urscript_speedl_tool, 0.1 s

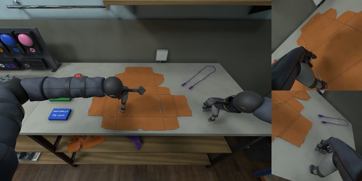R 365 514 337, 0 99 -11, 9 11 99, 48, tips 15 19 124, 21 81 125, 4 84 125, -12 85 122, -27 87 109. L -57 493 397, 0 100 -7, -9 -7 -99, 55, tips 15 2 125, 15 -93 127, 6 -43 74, -10 -40 66, -21 -39 59. Base. Head 10 45. Camera 563, 0 71 70, 100 0 0

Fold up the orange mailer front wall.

speedl(in_tool([0.152, 0.182, -0.039, 0.06, 0.06, -0.11]), a=5) # right
rq_move(102) # right
set_thumb([0.001, -0.036, -0.005]) # right
set_index([0.000, 0.000, 0.000]) # right
set_middle([0.000, -0.017, 0.007]) # right
set_ring([0.000, 0.000, 0.000]) # right
set_little([0.000, 0.000, 0.000]) # right
speedl(in_tool([-0.184, -0.100, -0.004, -0.07, 0.02, -0.13]), a=5) # left
rq_move(124) # left
set_thumb([0.000, 0.189, -0.007]) # left
set_index([0.000, -0.150, -0.030]) # left
set_middle([0.000, -0.010, 0.027]) # left
set_ring([-0.010, 0.000, 0.020]) # left
set_little([0.000, 0.000, 0.030]) # left
set_base([0.000, 0.000, 0.00])
set_head([0.00, 0.00])
